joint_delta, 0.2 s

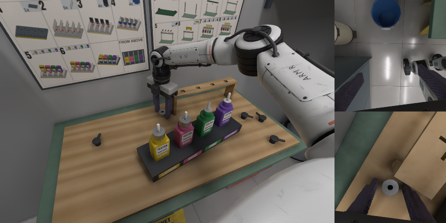R joints 98 32 -121 58 -69 71 97, 596 -303 33, 0 0 -100, -97 -24 0, 59. L joints 126 102 -122 143 -92 97 -137, 250 360 98, 0 0 -100, 0 -100 0, 128. Torso joints 390. Base. Head -32 42. Camera 141 -44 507, 63 -40 -67, -53 -85 0

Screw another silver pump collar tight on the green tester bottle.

R499500500499500500499462 B500500500
